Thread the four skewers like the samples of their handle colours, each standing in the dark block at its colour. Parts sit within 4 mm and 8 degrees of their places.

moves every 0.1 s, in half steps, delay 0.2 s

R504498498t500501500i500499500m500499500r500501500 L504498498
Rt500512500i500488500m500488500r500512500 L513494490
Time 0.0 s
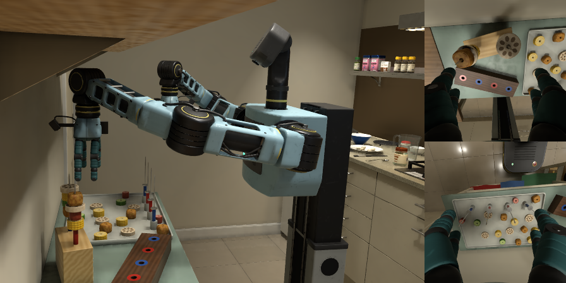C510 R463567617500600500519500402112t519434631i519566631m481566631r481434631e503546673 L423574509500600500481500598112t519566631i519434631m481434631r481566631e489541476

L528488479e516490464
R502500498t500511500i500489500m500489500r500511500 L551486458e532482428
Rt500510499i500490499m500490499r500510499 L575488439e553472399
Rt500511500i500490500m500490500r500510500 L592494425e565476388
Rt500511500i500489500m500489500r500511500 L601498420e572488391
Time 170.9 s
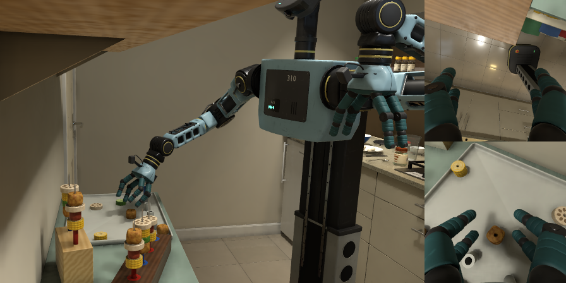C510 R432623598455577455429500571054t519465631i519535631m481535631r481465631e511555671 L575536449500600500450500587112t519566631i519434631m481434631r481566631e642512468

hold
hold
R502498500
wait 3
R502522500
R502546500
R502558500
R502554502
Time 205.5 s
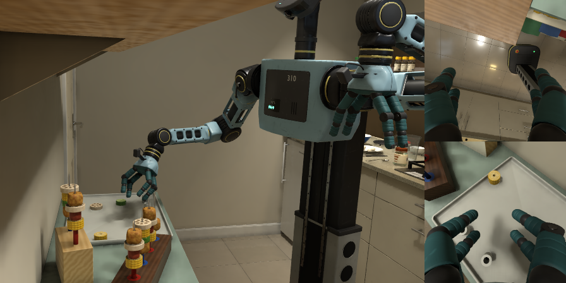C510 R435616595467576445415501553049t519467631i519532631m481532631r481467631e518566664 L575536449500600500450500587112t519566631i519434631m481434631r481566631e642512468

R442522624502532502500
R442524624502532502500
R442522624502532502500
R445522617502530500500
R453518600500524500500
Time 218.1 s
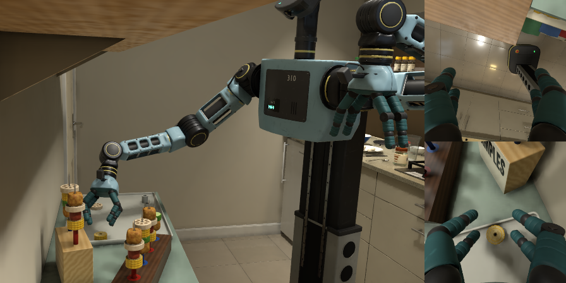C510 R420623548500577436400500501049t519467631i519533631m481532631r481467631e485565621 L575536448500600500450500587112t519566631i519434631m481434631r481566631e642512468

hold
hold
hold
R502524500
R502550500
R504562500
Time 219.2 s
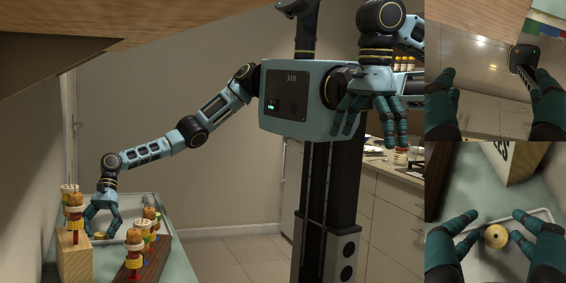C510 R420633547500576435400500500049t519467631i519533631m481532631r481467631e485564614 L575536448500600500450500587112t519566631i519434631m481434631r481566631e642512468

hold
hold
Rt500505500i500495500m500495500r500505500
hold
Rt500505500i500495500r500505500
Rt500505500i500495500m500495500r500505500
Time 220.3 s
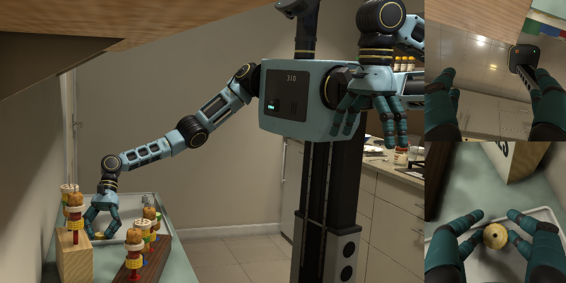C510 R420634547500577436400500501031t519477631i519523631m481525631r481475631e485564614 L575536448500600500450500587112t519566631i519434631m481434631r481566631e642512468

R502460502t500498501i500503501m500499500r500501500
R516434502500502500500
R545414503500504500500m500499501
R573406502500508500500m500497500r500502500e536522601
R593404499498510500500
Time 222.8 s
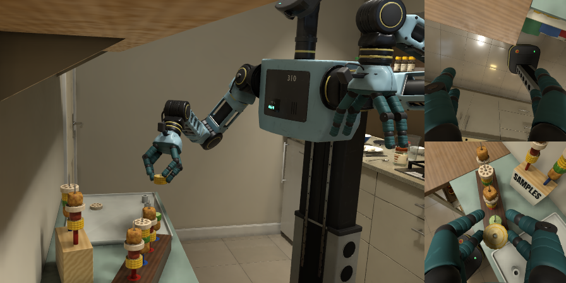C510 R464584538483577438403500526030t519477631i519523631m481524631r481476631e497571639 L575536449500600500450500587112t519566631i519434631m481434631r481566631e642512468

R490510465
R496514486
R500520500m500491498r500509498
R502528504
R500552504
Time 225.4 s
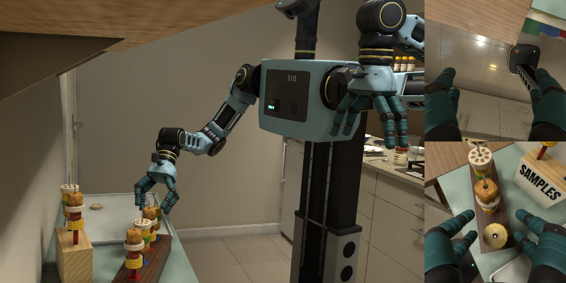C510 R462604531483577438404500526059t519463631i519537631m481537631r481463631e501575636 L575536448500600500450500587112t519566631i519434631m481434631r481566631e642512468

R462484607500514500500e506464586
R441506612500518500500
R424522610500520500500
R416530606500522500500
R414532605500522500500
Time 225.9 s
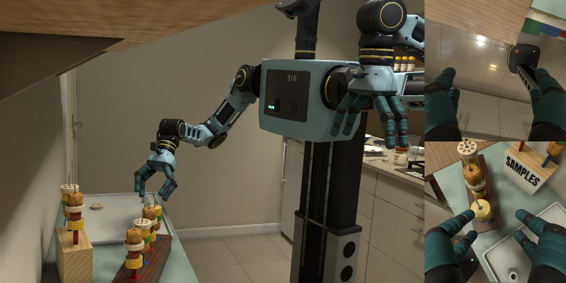C510 R456600550478576439406500534059t519462631i519537631m481538631r481463631e503569652 L575536449500600500450500587112t519566631i519434631m481434631r481566631e642512468

R414532607500524500500
R414532607502524500500
R414532607502524502500
R414532605502524502500
R414534607500524502500
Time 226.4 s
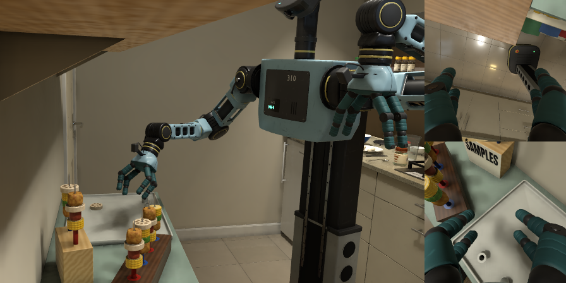C510 R437607571469577443413501548059t519462631i519537631m481538631r481463631e505563660 L575536448500600500450500587112t519566631i519434631m481434631r481566631e642512468

R414532607500524502500
R416534606500524502500
R416532605502524500500
R416532605502524500500
R414532605502524500500
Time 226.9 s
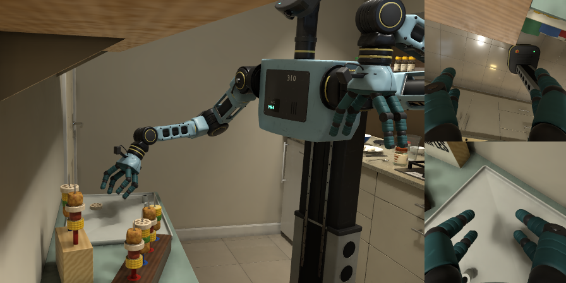C510 R418614593460576449422501562059t519462631i519537631m481538631r481463631e504561662 L574536448500600500450500587112t519566631i519434631m481434631r481566631e642512468

R416534605500524502500
R423530596500522502500
R437524580502518502500
R456516557502514502500
R477510531
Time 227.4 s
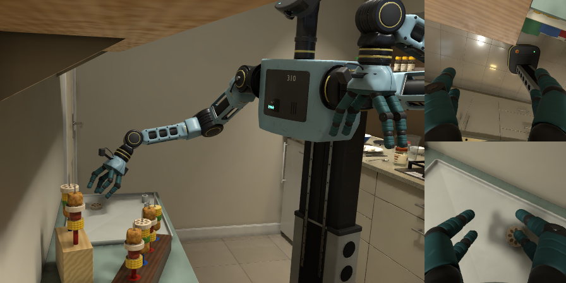C510 R400621614453576456433501574059t519462631i519538631m481538631r481463631e498562656 L574536449500600500450500587112t519566631i519434631m481434631r481566631e642512468

hold
R498500502
R500498500
hold
R502502500
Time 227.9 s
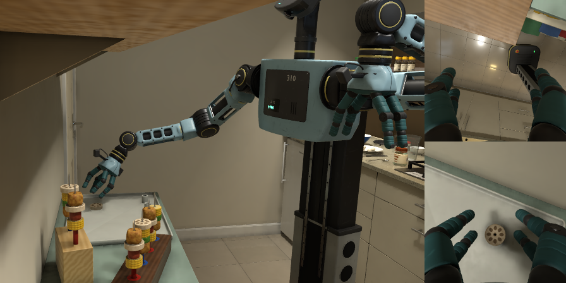C510 R396623619451577459436500577059t519462631i519538631m481538631r481463631e496562654 L575536449500600500450500587112t519566631i519434631m481434631r481566631e642512468

R502526500
R502550498
R502564498
R502560498
R502540500
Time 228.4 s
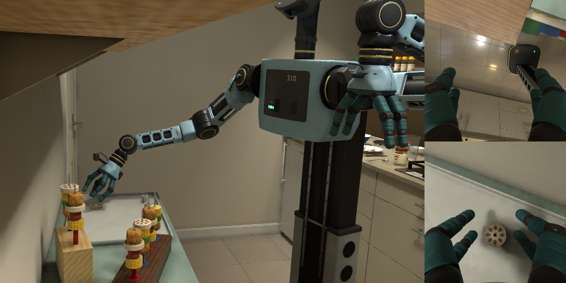C510 R396631619451576459436500577059t519462631i519538631m481538631r481463631e495564651 L575536449500600500450500587112t519566631i519434631m481434631r481566631e642512468

R502520500
hold
hold
hold
hold
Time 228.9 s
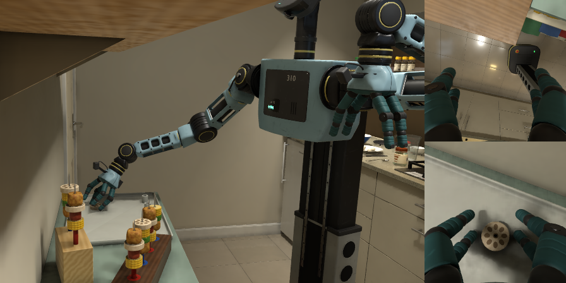C510 R396635619450577459436500577059t519462631i519538631m481538631r481463631e494565647 L575536449500600500450500587112t519566631i519434631m481434631r481566631e642512468

Rt500505500i500495500m500495500r500505500
hold
Rt500505500i500495500r500505500
Rt500505500i500495500m500495500r500505500
Rt500505500i500495500m500495500r500505500
Ri500495500r500505500
Ri500496500m500496500
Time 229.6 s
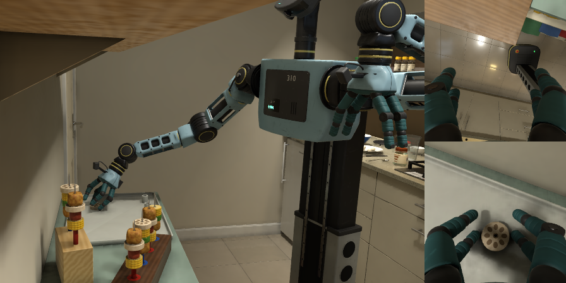C510 R396635619450577459436500577047t519469631i519532631m481532631r481468631e494565647 L575536449500600500450500587112t519566631i519434631m481434631r481566631e642512468

Rt500509498i500485497m500484497r500516497
Rt500517495i500474491m500473492r500527491
Rm500473491r500527491
R502484502t500494502i500509502m500498500r500501500
R504460500
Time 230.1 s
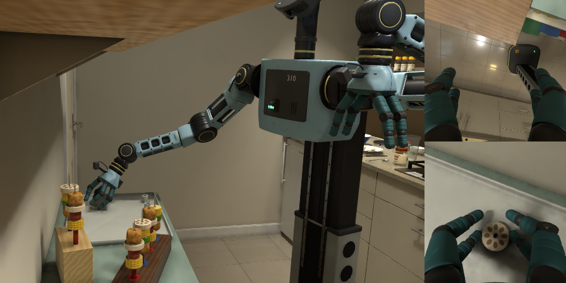C510 R396635619450577459436500577015t519482628i519513627m481529631r481472631e494565647 L575536449500600500450500587112t519566631i519434631m481434631r481566631e642512468

R518438484500496500500
R543428457500492500500t500495501m500497500r500503500e531480561
R568430430500488500500m500496500
R584438412500484500500r500504500
R589444403498484498500m500495500
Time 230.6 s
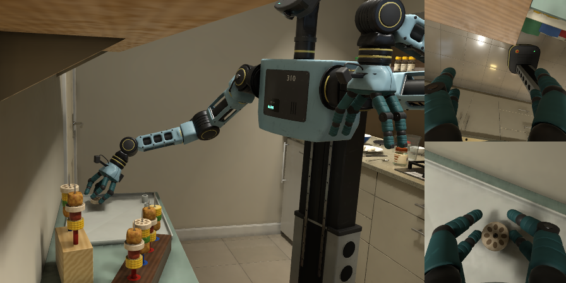C510 R399625615451577459435499576037t519473631i519526631m481530631r481470631e499562657 L574536449500600500450500587112t519566631i519434631m481434631r481566631e642512468

R591448401498482498500r500505499
R591448401498482498500r500506499
R591448403498482498500m500495499
R591446403498482498500m500494499r500506499
R591448403498482498500r500507499
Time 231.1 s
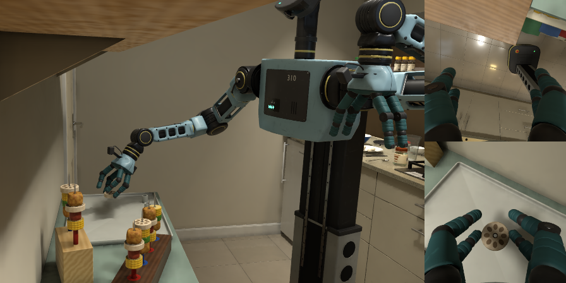C510 R417613595456577453427499568038t519473631i519527631m481529632r481470632e505560663 L574536448500600500450500587112t519566631i519434631m481434631r481566631e642512468

R591448403498482500500
R591448403500484500500m500493498r500507498
R591446403500484500500r500508498e492516481
R589446403500484498500e487518471
R589446403498482498500m500492498e484522464
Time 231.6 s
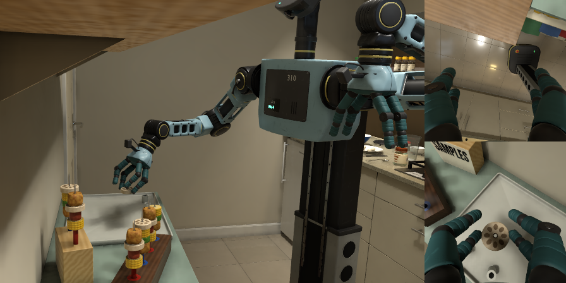C510 R436603575462577449419499559038t519473631i519527631m481529632r481471631e506563662 L575536448500600500450500587112t519566631i519434631m481434631r481566631e642512468

R589446403498482498500r500508498e483528454
R589448403498482500500e481530444
R590448405498484500500m500491498r500509498e478532434
R583450414498484500500
R570458427500488498500
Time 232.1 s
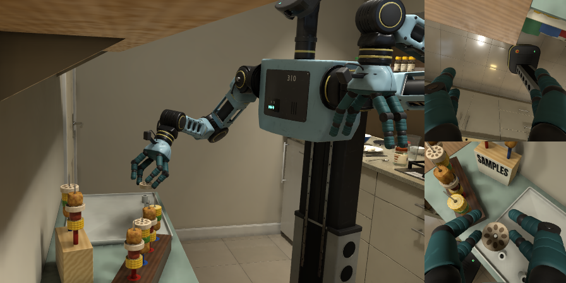C510 R457591553469577444412499548038t519473631i519527631m481529631r481471631e503568652 L575536448500600500450500587112t519566631i519434631m481434631r481566631e642512468

R551470450500490498500r500510498
Rm500490498
hold
hold
R500498502r500511498
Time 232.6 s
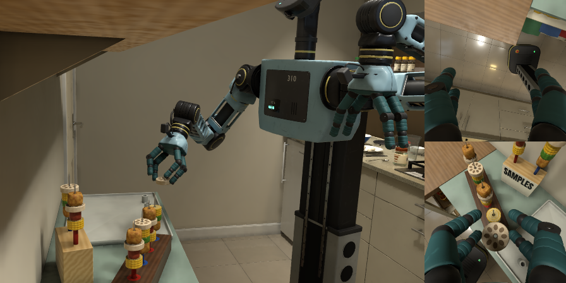C510 R467585542473577442410500543038t519473631i519527631m481529631r481471631e500572643 L575536448500600500450500587112t519566631i519434631m481434631r481566631e642512468

Rm500489498
hold
hold
R489498475m500488498r500512498
R476500450
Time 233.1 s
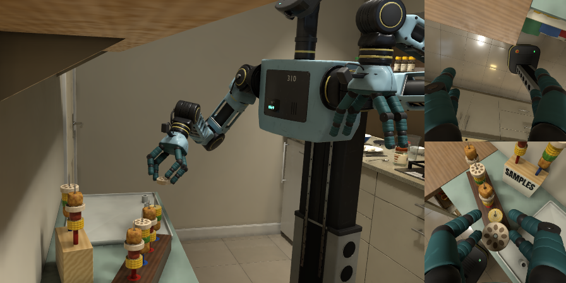C510 R467585542473577442409500542038t519473631i519527631m481529631r481471631e500572642 L575536448500600500450500587112t519566631i519434631m481434631r481566631e642512468

R470502437
R473506443
R483510462m500487498r500513498
R494514483
R500520498
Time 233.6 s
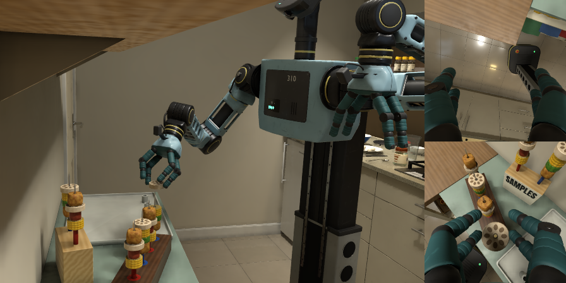C510 R462586531473577442409500542038t519473631i519527631m481529631r481471631e497573631 L574536448500600500450500587112t519566631i519434631m481434631r481566631e642512468

R500526504
R500540504r500514497
R500552502m500486497
R500556502
R500550502
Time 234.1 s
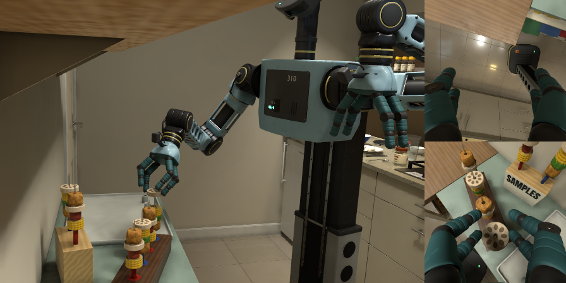C510 R462593531473577442409500542038t519473631i519527631m481529632r481471632e499575632 L575536448500600500450500587112t519566631i519434631m481434631r481566631e642512468

R502532504m500486496
Rm500485496r500515496
hold
hold
hold
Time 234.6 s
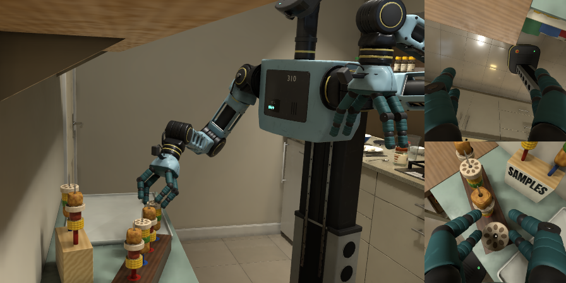C510 R462600531473577442409500542038t519473631i519527631m481529631r481471632e501576633 L575536448500600500450500587112t519566631i519434631m481434631r481566631e642512468

Rt500489500i500511500m500496498r500504498
Rm500498498r500502498
Rm500500498r500501498
Rm500501499r500500499
Rm500502499r500498499
Rm500503500r500497500
Rm500504500r500495500
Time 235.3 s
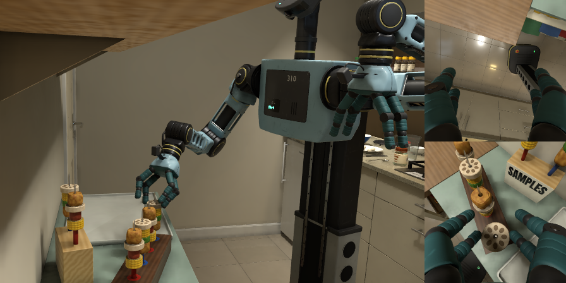C510 R462600531473577442409500542059t519462631i519537631m481531630r481470630e501576633 L575536448500600500450500587112t519566631i519434631m481434631r481566631e642512468

Rm500506501r500494501
R506490513
R514476533m500504501r500496501
R513464561e501480558
R503460590
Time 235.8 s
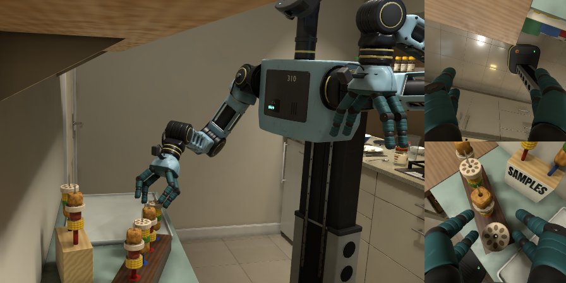C510 R462599531473577442409500543060t519462631i519538631m481536631r481464631e501575634 L575536448500600500450500587112t519566631i519434631m481434631r481566631e642512468

R479468609
R451484618500500500500
R431498619
R419504616
R424506606
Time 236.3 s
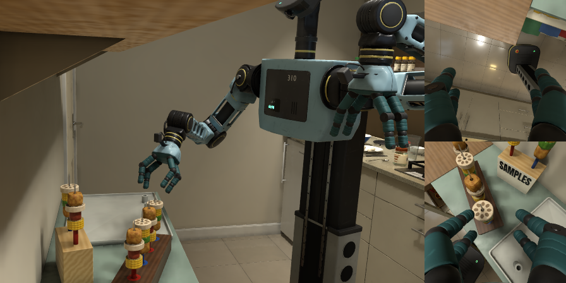C510 R458593550473577442410500543060t519462631i519538631m481538631r481462631e502567653 L575536449500600500450500587112t519566631i519434631m481434631r481566631e642512468

R436504590
R455502564
R476500537
hold
R498500504
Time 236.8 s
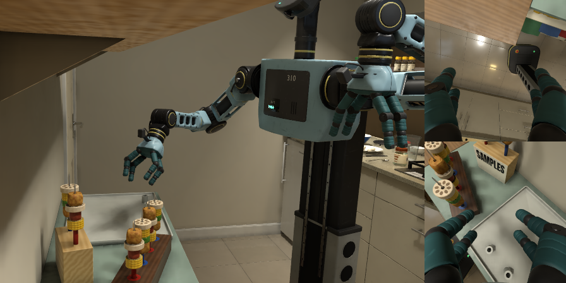C510 R445594569473577442409500542060t519462631i519538631m481538631r481462631e503558664 L575536449500600500450500587112t519566631i519434631m481434631r481566631e642512468

hold
hold
hold
hold
hold
